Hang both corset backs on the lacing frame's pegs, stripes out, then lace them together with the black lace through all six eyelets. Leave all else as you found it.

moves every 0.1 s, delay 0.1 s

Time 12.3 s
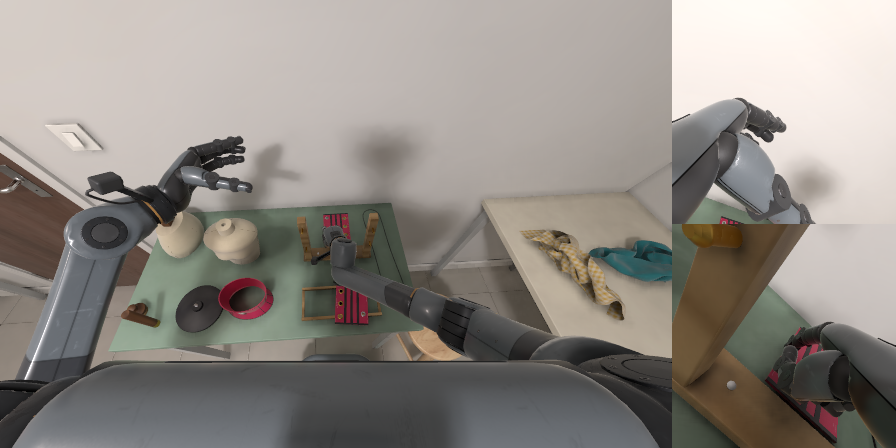C556 R499695357497599514478486597000t535577594i530612620m506540565r487538559e566617269 L457574334592520534534503406096t517513622i529394624m506393625r482393621e404606218 E500556

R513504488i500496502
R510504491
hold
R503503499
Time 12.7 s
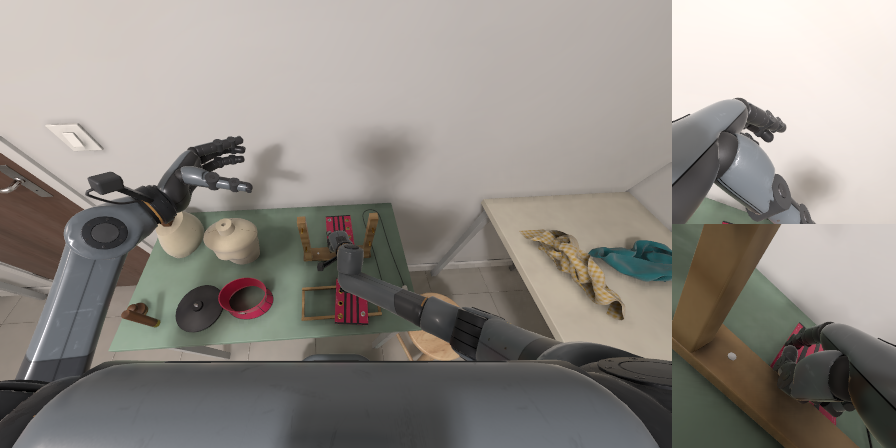C556 R502695353497599514478486597000t535577594i530614619m506540565r487538559e570618266 L457573334592520534534503406096t517513622i529394624m506393625r482393621e403606218 E500556

hold
Ri499492503
R499503499
R492503497i499491503
R485502496i499490503
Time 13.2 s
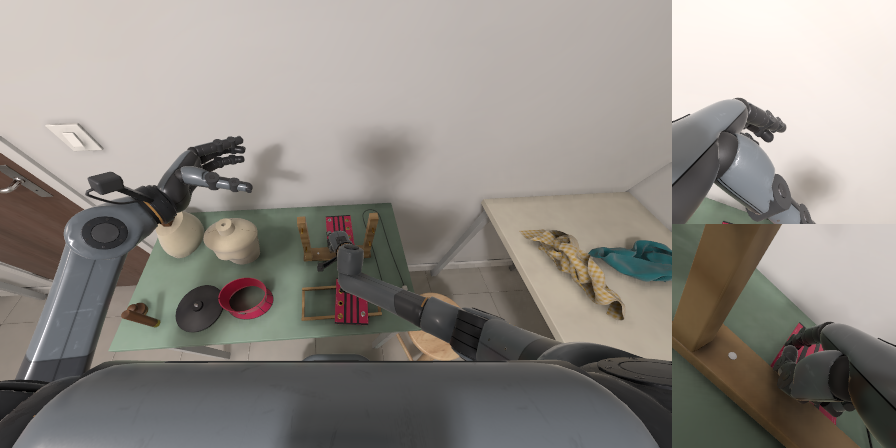C556 R501695353497599514479485597000t535577594i530613620m506540565r487538559e569618266 L457573334592520534534503406096t517513622i529394624m506393625r482393621e403606218 E500556

R480502495i499490504
R479503495i499491503
R481502496
R486502496
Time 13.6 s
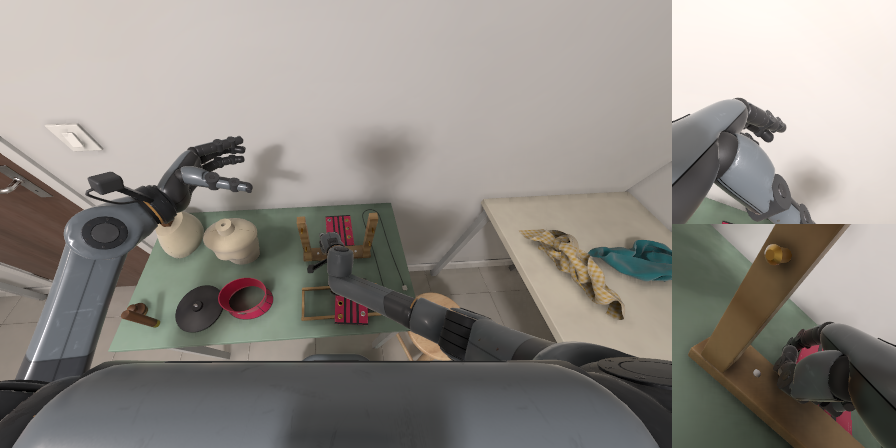C556 R493695351497599514479485597000t535577594i529606622m506540565r487538559e564619267 L457573334592520534534503406096t517513622i529394624m506393625r482393621e403606218 E500556

Ri500497501
Ri500498501
Ri500499500
Ri500499500
R501497501499501500500i500499500
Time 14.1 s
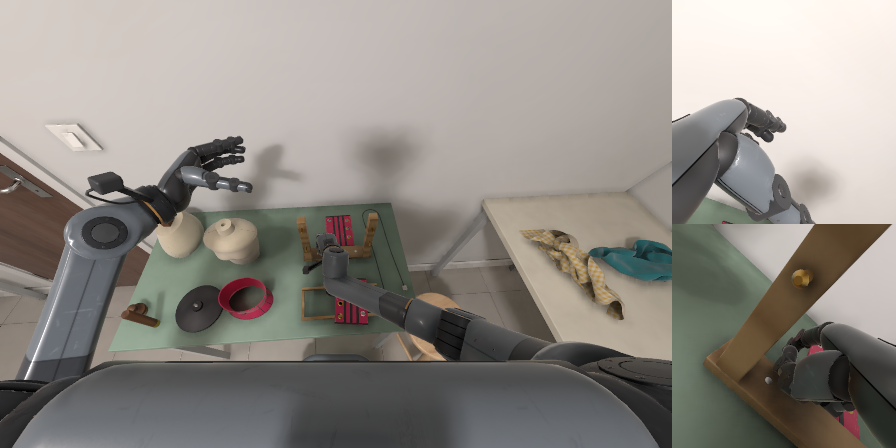C556 R492695351497599514479486597000t535577594i529607621m506540565r487538559e562619266 L457573334592520534534503406096t517513622i529394624m506393625r482393621e403606218 E500556

R503490503498502500500i500499500
R509487506498503499500i500501500
R517489510499503499500i500504499
R523494513
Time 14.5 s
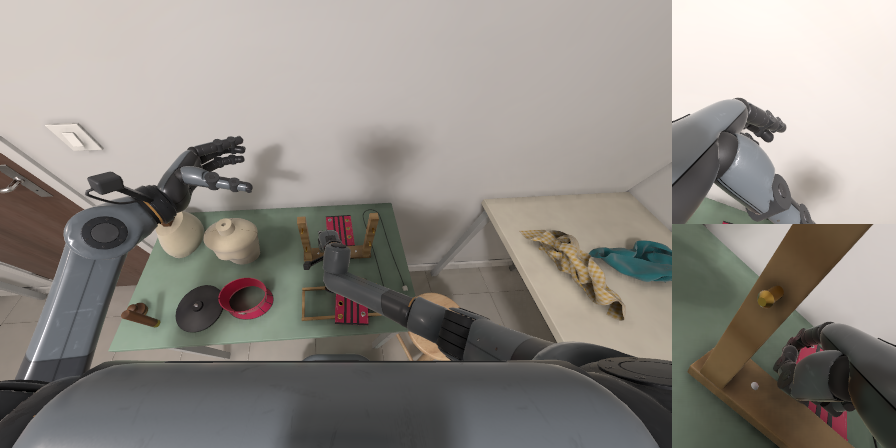C556 R496691353498599512483488598000t535577594i529608621m506540565r487538559e565618266 L457574334592520534534503406096t517513622i529394624m506393625r482393621e404606217 E500556

R524499513
R519503510
R512507506
R505510502 L500500500
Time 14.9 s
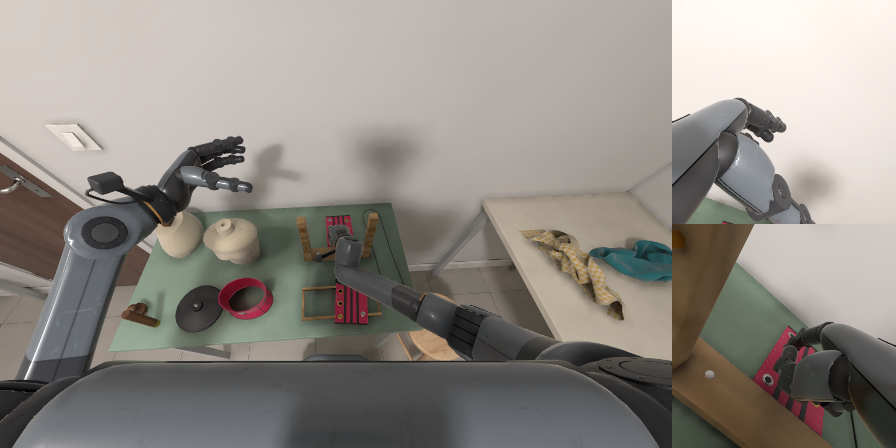C556 R504692357498599512483488598000t535577594i529610621m506540565r487538559e569618267 L457573334592520534534503406096t517513622i529394624m506393625r482393621e403606217 E500556

R503511500
R501509499
L500500500
hold
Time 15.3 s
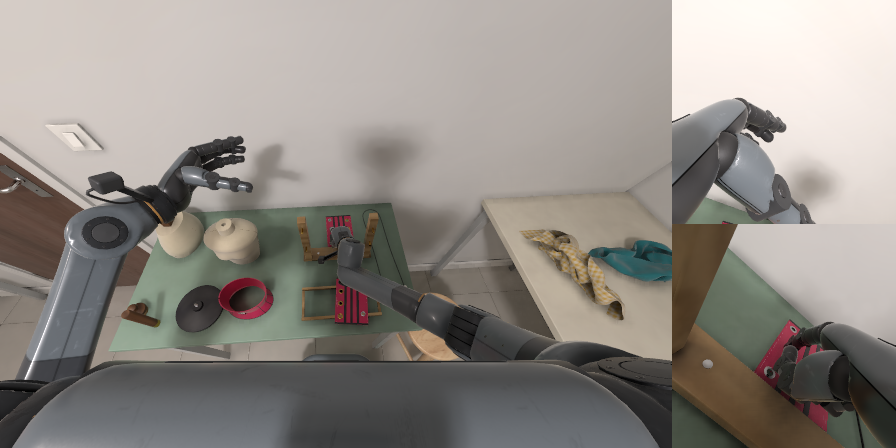C555 R504695358498599513483487598000t535577594i530611620m506540565r487538559e568618268 L457573334592520534534503406096t517513622i529394624m506393625r482393621e403606218 E500556

hold
R493503499
R485503498i500498501
R480503497e486499505
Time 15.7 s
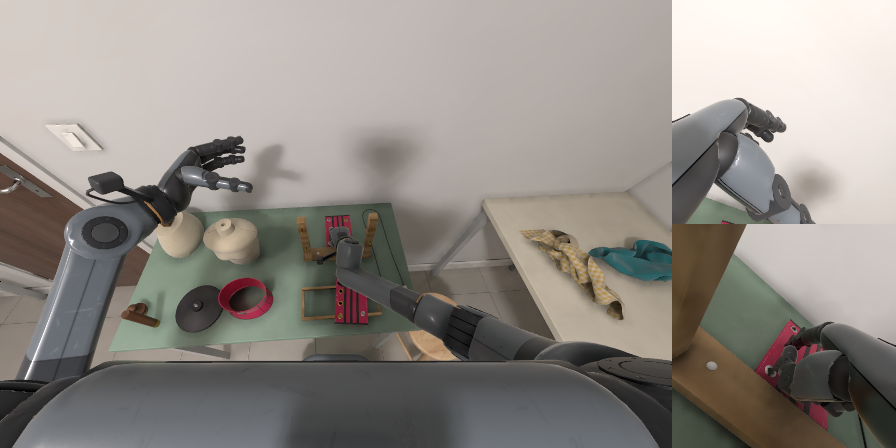C556 R501695357498599513484487598000t535577594i530612620m506540565r487538559e565618268 L457573334592520534534503406096t517513622i529394624m506393625r482393621e403606218 E500556

R479503496i500496501e486499505
R480503496e485499504
R482503496i499495502
R488503497
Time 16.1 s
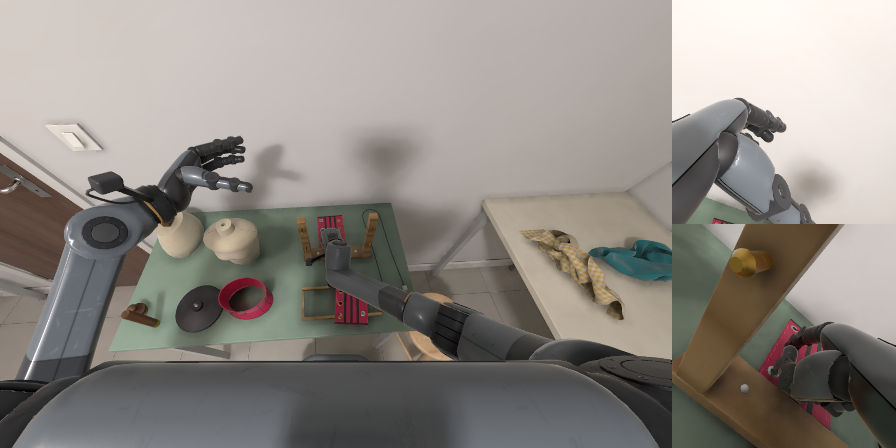C556 R494695356498599513484486598000t535577594i530612619m506540565r487538559e560618269 L457573334592520534534503406096t517513622i529394624m506393625r482393621e403606218 E500556

hold
Ri499493503
hold
Ri499492503
R501503498
R503503497
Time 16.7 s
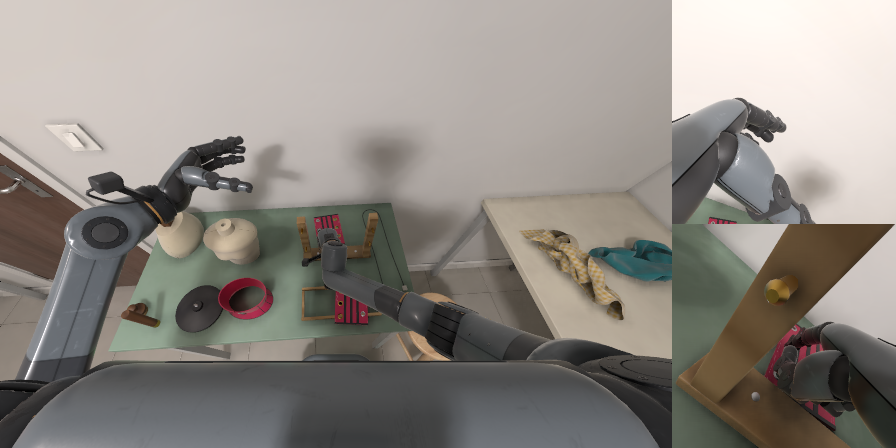C556 R492695356498599514484486598000t535577594i530612620m506540565r487538559e559618269 L457574334592520534534503406096t517513622i529394624m506393625r482393621e403606218 E500556

R505504497i499492503
R506504497
Ri499491503
R504502498
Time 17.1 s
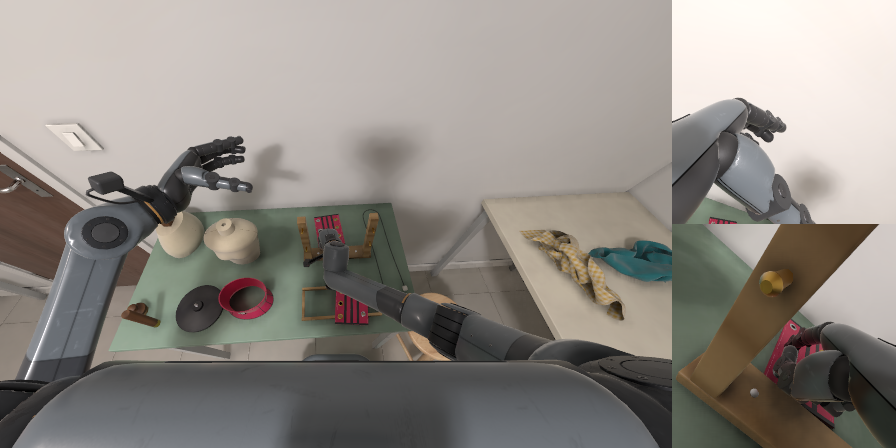C556 R494695355497599514483486598000t535577594i530612620m506540565r487538559e561618268 L457574334592520534534503406096t517513622i529394624m506393625r482393621e404606218 E500556

R504495498i499491503
R505486497i499491502
R509478490 L501500500
R514475480500500500500i500504499
